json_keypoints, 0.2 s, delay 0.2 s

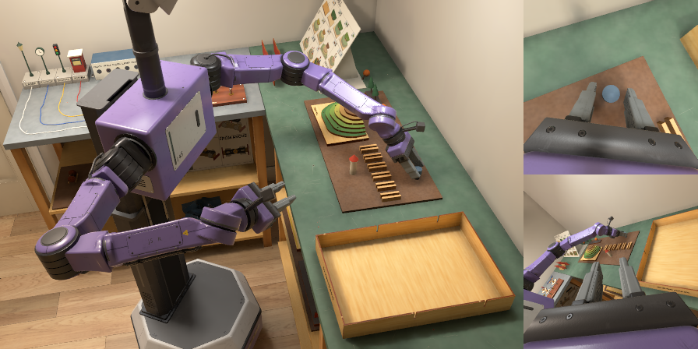R 505 -215 1215, 32 90 -31, 81 -42 -40, 30. L 745 334 896, 61 -3 -79, -5 -100 0, 46. Base. Camera 832 -1014 2053, -32 67 -67, 92 38 -6
{"right": {"points": [466.7, -322.6, 1251.2, 484.7, -204.4, 1224.5, 525.0, -225.4, 1204.6]}, "left": {"points": [671.8, 337.9, 991.0, 743.3, 300.9, 896.1, 746.7, 367.2, 895.9]}, "base": [0.0, 0.0, 0.000]}

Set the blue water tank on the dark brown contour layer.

{"right": {"points": [466.3, -322.6, 1251.4, 484.2, -204.4, 1224.8, 524.5, -225.3, 1204.9]}, "left": {"points": [674.4, 337.6, 986.7, 747.3, 321.3, 891.8, 748.3, 347.7, 891.8]}}
